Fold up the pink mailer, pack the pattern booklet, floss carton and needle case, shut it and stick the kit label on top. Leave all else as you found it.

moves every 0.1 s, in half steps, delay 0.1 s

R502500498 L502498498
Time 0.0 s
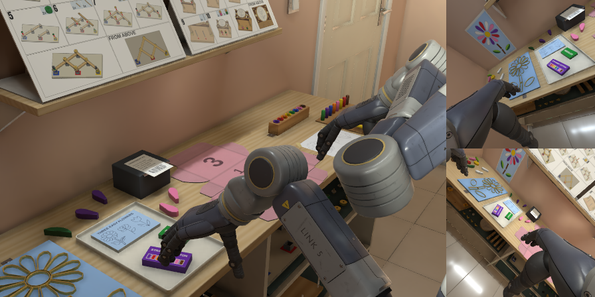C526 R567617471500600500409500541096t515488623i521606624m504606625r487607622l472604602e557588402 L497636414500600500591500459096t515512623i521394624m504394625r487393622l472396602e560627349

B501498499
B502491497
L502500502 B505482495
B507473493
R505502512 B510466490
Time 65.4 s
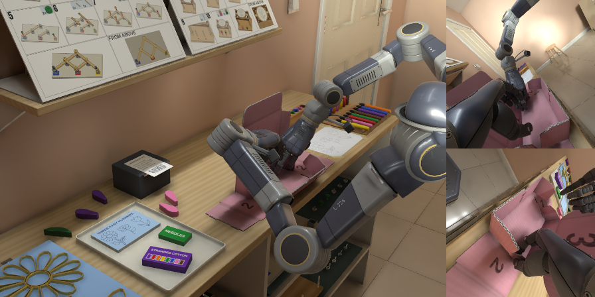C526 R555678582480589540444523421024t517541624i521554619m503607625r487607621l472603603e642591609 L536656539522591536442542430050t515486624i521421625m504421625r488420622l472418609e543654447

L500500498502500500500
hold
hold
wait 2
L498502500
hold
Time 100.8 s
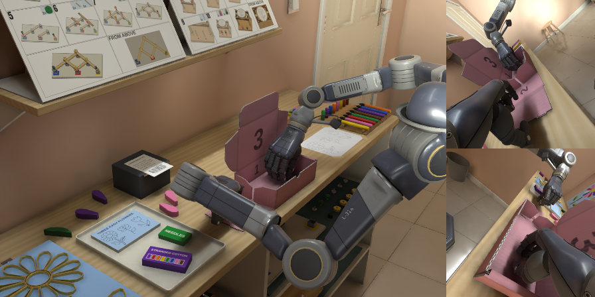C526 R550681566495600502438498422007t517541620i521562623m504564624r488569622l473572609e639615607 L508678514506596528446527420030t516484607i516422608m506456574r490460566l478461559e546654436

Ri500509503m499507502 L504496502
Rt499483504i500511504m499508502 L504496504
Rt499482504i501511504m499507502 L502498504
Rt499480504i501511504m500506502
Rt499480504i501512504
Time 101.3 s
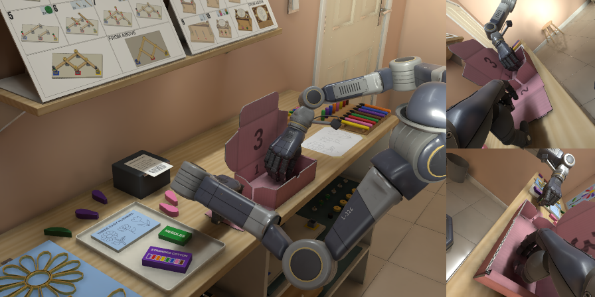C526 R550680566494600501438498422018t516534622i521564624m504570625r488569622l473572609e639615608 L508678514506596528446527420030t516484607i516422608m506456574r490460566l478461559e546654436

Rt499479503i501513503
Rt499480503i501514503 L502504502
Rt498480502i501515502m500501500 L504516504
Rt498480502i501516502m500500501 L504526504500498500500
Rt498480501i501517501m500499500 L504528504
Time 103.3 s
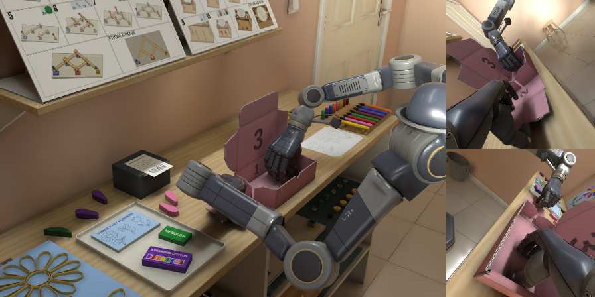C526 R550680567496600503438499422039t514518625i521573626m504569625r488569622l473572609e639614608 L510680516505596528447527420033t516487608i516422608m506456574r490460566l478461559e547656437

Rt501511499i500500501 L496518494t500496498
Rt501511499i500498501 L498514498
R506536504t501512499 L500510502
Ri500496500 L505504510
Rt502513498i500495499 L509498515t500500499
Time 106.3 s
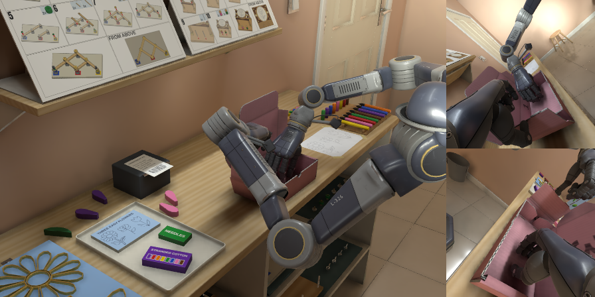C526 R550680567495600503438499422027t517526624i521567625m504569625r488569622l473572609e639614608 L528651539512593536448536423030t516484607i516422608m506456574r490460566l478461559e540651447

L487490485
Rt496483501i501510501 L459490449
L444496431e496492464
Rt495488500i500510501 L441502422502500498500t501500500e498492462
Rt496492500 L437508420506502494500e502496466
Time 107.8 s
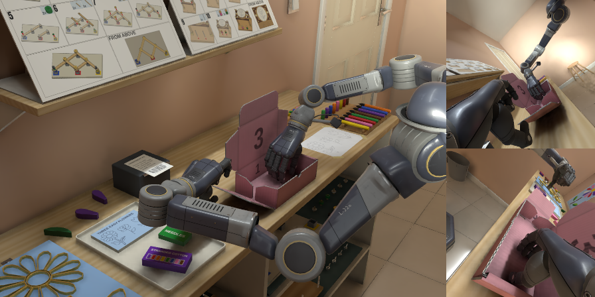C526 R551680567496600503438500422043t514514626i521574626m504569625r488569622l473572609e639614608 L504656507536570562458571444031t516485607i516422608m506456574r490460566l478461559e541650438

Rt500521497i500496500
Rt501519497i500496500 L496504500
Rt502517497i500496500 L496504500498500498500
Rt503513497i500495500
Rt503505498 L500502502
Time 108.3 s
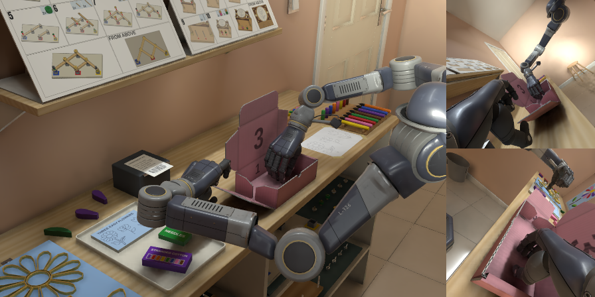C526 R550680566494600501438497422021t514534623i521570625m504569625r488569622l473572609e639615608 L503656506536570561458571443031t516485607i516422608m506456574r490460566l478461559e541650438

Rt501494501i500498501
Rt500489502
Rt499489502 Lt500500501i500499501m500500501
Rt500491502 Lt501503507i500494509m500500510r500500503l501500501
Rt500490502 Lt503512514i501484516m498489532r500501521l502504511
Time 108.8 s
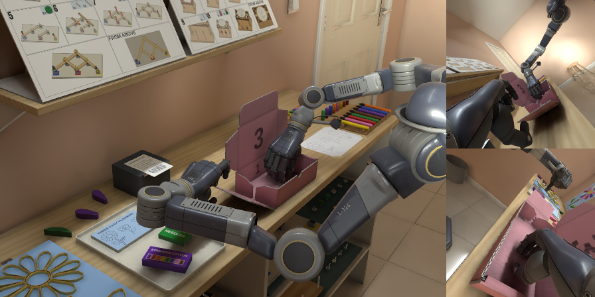C526 R550680566494600500438496422023t515531623i521568625m504569625r488569622l473572609e640615608 L503657506536570561458571443031t516485608i516421609m506456575r490460566l478461559e541650438

Rt500490502 Lt499521515i503477514m498460547r497478548l500493536
Rt500489503i500500501 Lt497522509i505481507m498447540r495449552l495462547
Rt500488503i500501501 Lt498516502m500451519r497436533l491434530
Rt499487502 Lt499507499i503497500m500472503r500453508l493443507
Rt499486502i501501500 Lm500487499r502481498l498473495
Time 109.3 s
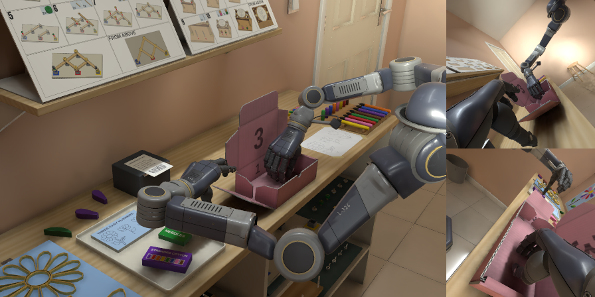C526 R550680566494600501438497422025t516529624i521568626m504569625r488569622l473572609e639615608 L503657506536570561458571443096t515511623i520396625m504402627r486407624l473414609e541650438

Rt499486502 Lm500494499r501492498l500490495
Rt499486502
Rt498486502 Lt500488501i500512501m500508499r500508500l500503502
L502504502t500484502i500517502m500512500r500512500l500508504
L502506502t500485501i500514501m500512500r500512500
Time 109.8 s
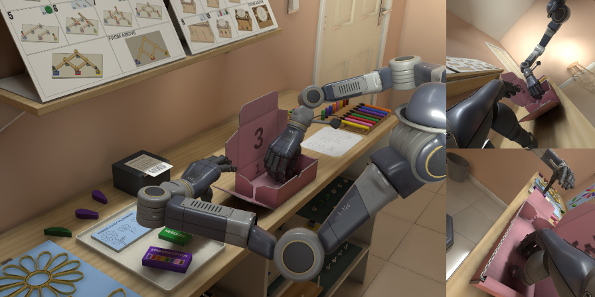C526 R550680566495600502438499422028t516526624i521569625m504569625r488569622l473572609e639614608 L503657506536570561458571443091t515506624i521402625m504398625r487399622l472399604e541650438

Rt498486502 L500506502t500489500i500512500m500512500r500511500l501510504
L500506502t500490500i500510500m500512500r500512500l500513502
L502506502t500488500i500511500m500512500r500512500l500513501
Rt497485502 L502506502t500489500i500511500m500512500r500512500l500510500
L500506502t500491500i500512500m500512500r500512500l500509499
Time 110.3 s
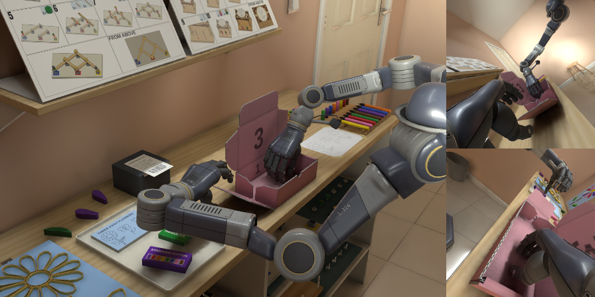C526 R550680566495600503438499422029t516526624i521569625m504569625r488569622l473572609e638614608 L503659506536570561458571443052t515486625i521421626m504418625r487418622l473420609e541650438

L500506502t500491500i500506500m500511500r500510500l500504500
L502506504t500497500i500504500m500505500r500505500l500504500
Rt497484501 L502506504t500496500m500504500r500503500l500503500
Rt496484501i500501500 L500506502t500497499i500503499m500501500
Rt496483501 L500506502t500491498i500505499m500503499
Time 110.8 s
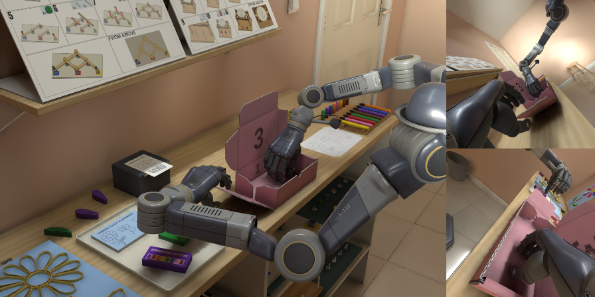C526 R550680566495600503438499422029t516526624i521569625m504569625r488569622l473572609e638614608 L503660506536570561458571443031t515477625i521431626m504430625r487430622l473428609e541651438

L500506502t500499500i500500499m500501500
Ri500501501 L502506502i500498500
L502506502
Rt496483501 L500506502i500499501
Rt496483501 L500506502
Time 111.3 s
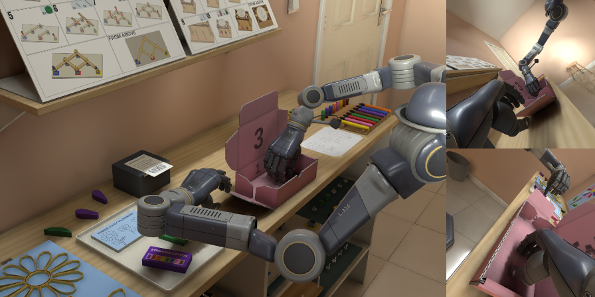C526 R550680566495600503438499422029t515525624i521568625m504569625r488569622l473572609e638614608 L503662506536570561458571443029t515475625i521431625m504431625r487430622l473428609e541651438

L500506504
Ri501502501 L500506504
L500506502
Ri501503501 L502504502
Rt496483502 L502504502
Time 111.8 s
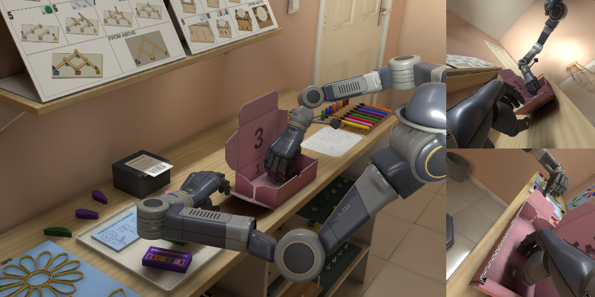C526 R550680566495600502438499422029t515525624i521568625m504569625r488569622l473572609e639614608 L503664505536570561458571443029t515475625i521431626m504431625r487430622l473428609e541651439

L500506502
L500506502
Ri501503501 L502506504
Rt496482501
hold
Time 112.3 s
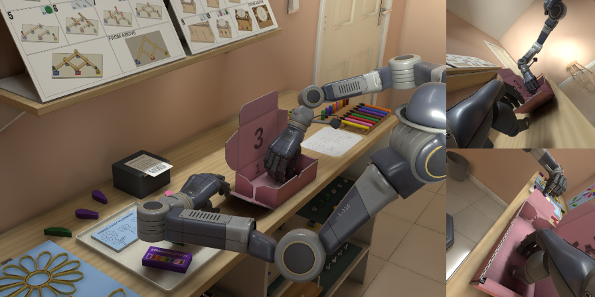C526 R550680566496600503438499422028t515526625i521569626m504569625r488569622l473572609e638614608 L503665505536570561458571443029t515475625i521431626m504431625r487430622l473428609e541651439

hold
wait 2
Ri501504500 L502498504
L504498506
Rt496482500
Ri501503501
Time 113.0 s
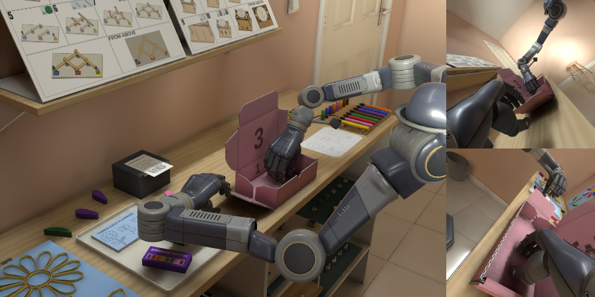C526 R550680566496600503438500422029t515526624i521570625m504569625r488569622l473572609e638614608 L503665506536570561458571443029t515475625i521431626m504431625r487430622l473428609e542651439

Rt496481501 L500500502
L502502504
Rt497485501 L509518513
Rt497488501 L519534525
Rt497491501i500502501 L526532536500502502500
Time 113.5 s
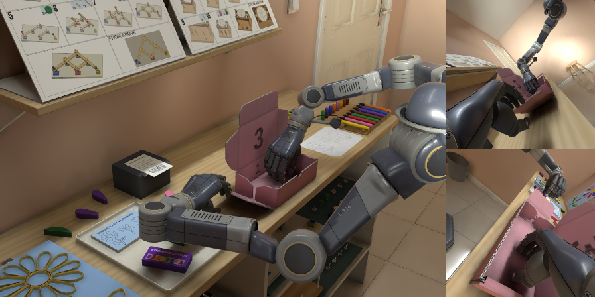C526 R550680566495600503438499422037t514518624i522570625m504569625r488569622l473572609e639614608 L505668507536570561458571443029t515475625i521431626m504431625r487430622l473428609e543653440

Rt498494501 L531518544500504502500e514514507
Rt499497501i500501501 L535498548500504502500m500499500
Rt499501500 L545490557498506502500
Rt500505500 L552488565m500495503
Rt500508500i500505501 L546482561
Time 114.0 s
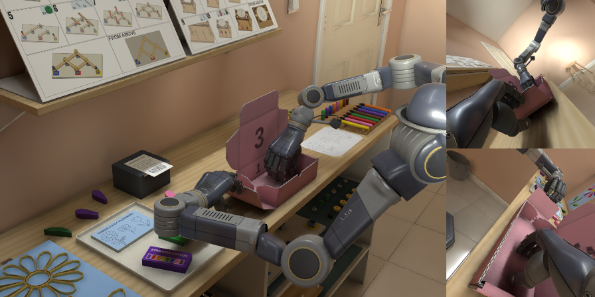C526 R550680566496600503438500422041t513512625i521568625m504569625r488569622l473572609e639613608 L514667519537570561456571446030t515475625i521431626m504430625r487430622l473428609e547657443

Rt501509500 L539484552
Rt501509500i500503501 L533492544
Rt502510499 L528496538
Rt502512499 L524500535m500501499
Rt502514499 L520504529e504502504
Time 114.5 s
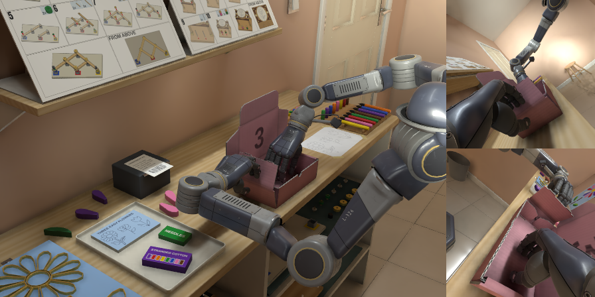C526 R551680567496600503438500422039t513516625i521571625m504569625r488569622l473572609e639614608 L524664532537571560455571445030t515475625i521431626m504430626r487430622l473428609e550660447

Rt503515498i500501501 L517506525e502502502
Rt503516498 L515508523500500502500
Rt503517498i500499501 L515512521498500504500i500498500
Rt503516498 L513514519485500511500
Rt504514498 L509512517473498518500i500496501
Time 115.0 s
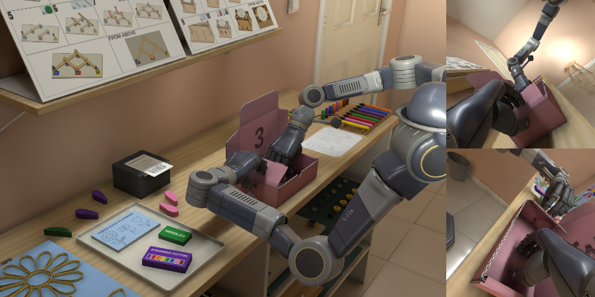C526 R550680567495600503438499421032t514523625i521570626m504569625r488569622l473572609e639614608 L528666537536573559454568444029t515475625i521433625m504431625r487430622l473428609e551661447

Ri500500501 L507510514469496522500i500497501
L505510510467496522500
Rt502503499 L504514508467496522500i500501500
Rt500499500 L504516508467498524500
Rt499495501i501504501 L505516510467498524500e470472504
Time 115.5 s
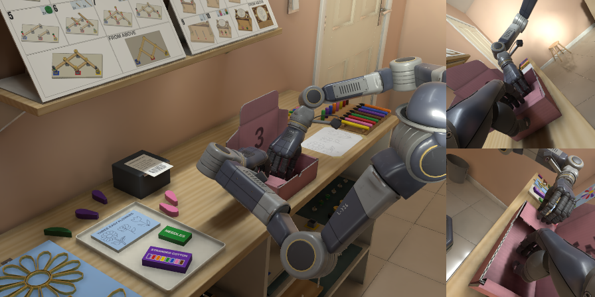C526 R550680566494600500438497422018t517535623i521567625m504569625r488569622l473572609e640615608 L529669539517592535444538426030t515475625i521430626m504430625r487430622l473428609e545656448

Rt498491502 L505514510469496522500
Rt498490502i501505501 L504516506473498520500
Rt497487502 L502518504477500517500i500501499
Rt497485502 L502522502481502513500
Rt496484503i500506502 L500524502487502509500m500501500
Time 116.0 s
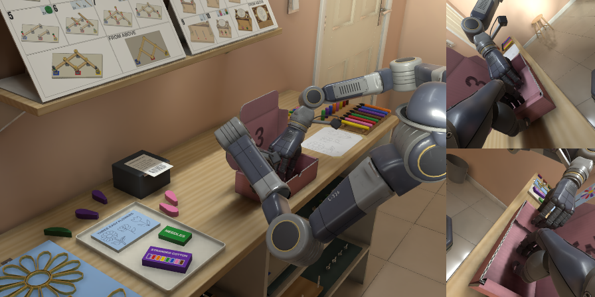C526 R550680566494600501438497422020t517533622i521567625m504569625r488569622l473572609e639615608 L530673540498600510441507420030t515475625i521430625m504430625r487430622l473428609e539650451

Rt496483503 L502526502490502507500i500501500
Rt496483503i500507502 L502524502490502507500
Rt496482503 L500516500
Rt496482502
Rt496482502 Lm501501500
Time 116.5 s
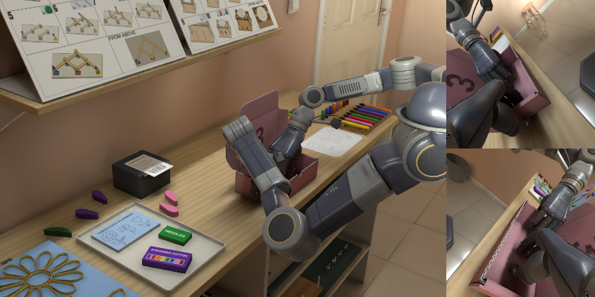C526 R550680567495600502438498422026t516528624i521568625m504569625r488569622l473572609e639614608 L530678540492600502439497421030t515475625i521431625m504431625r487430622l473428609e539650452

Rt496483501i501507501
Rt497484501 Lt500496500i500499501r500504500l500503500
L498502500t500494500i500499500m499500500r500505500l500505500
L496502498i500499500m499500500r500506500l500505500
Rt497491502i501507502 L494502496t500495500r500501500l500505500
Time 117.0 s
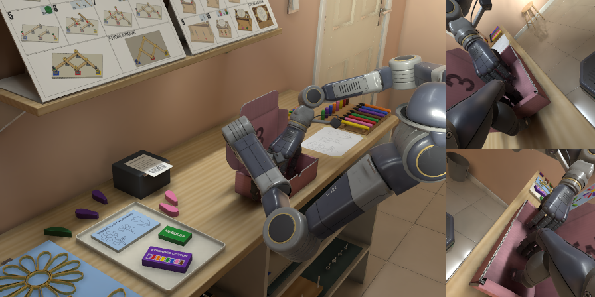C526 R550680567496600503438499422036t515519624i521569625m504569625r488569622l473572609e639614608 L530678540492600502439497421027t515472625i521430625m504430625r487433622l472432609e539650452

Rt498494502 L494502496t501488496i500508499m500504499r500504499l500501500
Rt498497501 L494502494t503474489i499517496m501510497r501507498
Rt498499500 L492502494498500500500t505463481i499524492m501514495r501509497
Rt499502500 Lt504466482r501509497
Rt499504500 L494500496t504467483i499522492m500513495l500501500
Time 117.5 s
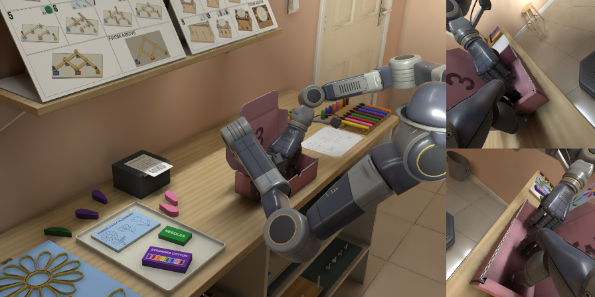C526 R550680567496600503438500422040t513515625i521570626m504569625r488569622l473572609e639613608 L529679539492600501439496421014t516464623i521435624m504434624r488435621l472434609e539650451

Rt500506500 Lt504471485i500516494m500508497r500505499l500502500
Rt500509500i500506501 Lt504473486i500515495m500506499r500502500l500503500
Rt500510499 Lt504472486l500503500
Rt501512499 Lt504471485i499516494m500507498r500503499l500503500
Rt501512499 Lt504470484i499517493m500509497r500504499l500503500
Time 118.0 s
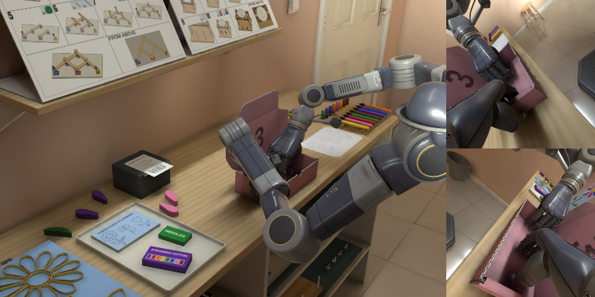C526 R550680567496600503438500422038t513517625i521570626m504569625r488569622l473572609e639613608 L528679538492600501439496421004t516459622i521440624m504439623r488439621l472437609e539650451

Rt501512499 Li499518493l500503500
Rt501511499i500504501
Rt502510498 L502502504496500504500m501509496r501504499
L502506504492498508500
Ri500503501 L502508504487498509500
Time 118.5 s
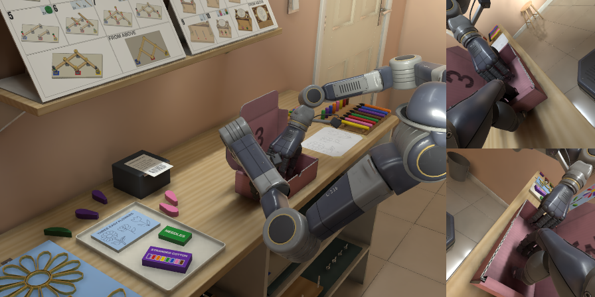C526 R550680567495600503438499422030t514525624i521571626m504569625r488569622l473572609e639614608 L528679538490600499439493421004t516459622i521441624m504440624r488440621l472440609e538649452

L502512504485500509500
L502516502485500509500
Rt503506499i500501500 L502520502487498509500
L502524502485498509500
L500528502485500509500t505466481m500507498r500503499e491490513
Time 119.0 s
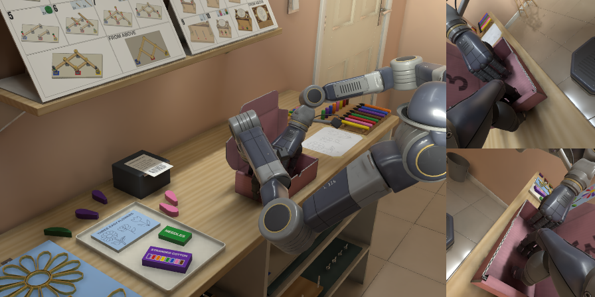C526 R551680567495600502438499422030t514525624i521572625m504569625r488569622l473572609e639614608 L528679538480597487442478422004t516461623i521442623m505441623r488441620l472440609e535646456

Rt504505500i500499501 L498528500488500505500
hold
Ri500498501
Rt505505500
Ri500498501 L498526498t503471486i499512496m500505499
L498520498502500496500t501488496i499505499m500502500r500501500
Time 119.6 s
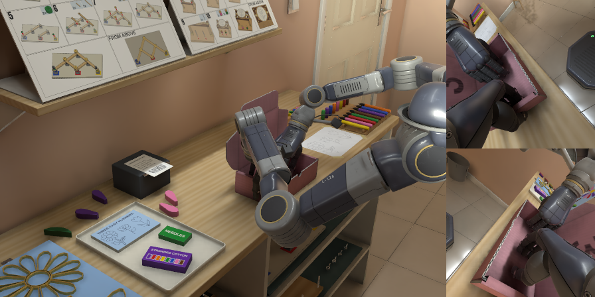C526 R551680567495600503438499422030t513525624i521571626m504569625r488569622l473572609e639614608 L528679538478596484442474423004t516461623i521443623m505442623r488442620l472440609e534644457

Rt506505500 L498514500509500490500t500501500i500499500m500499500r500499500l500499500
Ri500498500 L500508500511500489500t500502500i500498500m500498500r500498500l500498500
L500498502513502489500t500502499i501496500m500496500r500496500l500496500
L502482504513502489500t501502499i500495500m500495500r500495500l500495500
Rt506506499 L502468504511500491500t500510500i500491501m500492501r500492501l500491500
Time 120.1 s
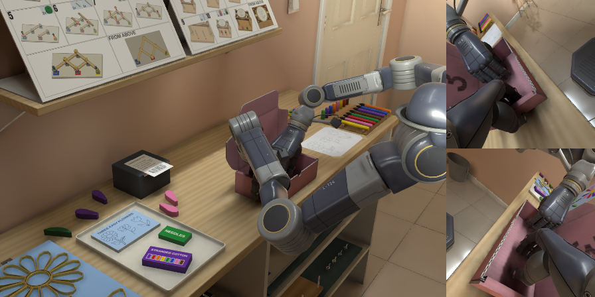C526 R550680567495600502438499421031t514524625i521570626m504569625r488569622l473572609e639614608 L529679539486599493440486421012t515466623i521440623m505439623r488439620l472437609e536647454

L500450500510500493500t500511501m500494502r500493501l500492500
Rt506507499 L498438496511502491500t499511501i500496502m500496502
L489442489515502485500t500504501i500498501m499498501r499497501
L479454481517500481500t500499501
Ri499498499 L477482477517500479500t500498500e505506476
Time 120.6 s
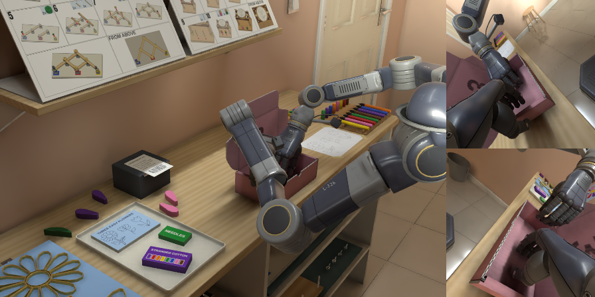C526 R550680567495600502438499421031t514524624i521570626m504569625r488569622l473572609e639614608 L528665538497600506439503421031t515478624i521432625m504432625r488431622l472429609e535646451

Rt507507499 L477510477515502479500t500498500
L485524485509502487500
Ri499497500 L494526496
Ri499496500 L500526500
L500534502
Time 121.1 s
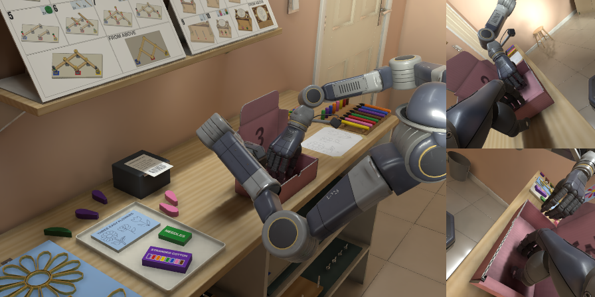C526 R550680567495600503438500421030t514524624i521570625m504569625r488569622l473572609e639614608 L525666534510598517440519423030t515476624i521431625m504431625r487430622l472429609e538648448

Rt507506500 Li500500501m500499501
L498532500
Ri500496500 Lm501499502
Rt508506500 Lm501499502
R506532502t508505500m500501500r500501500l500501501 L498530502t500504500i500496502m501494502r500496500l500496500
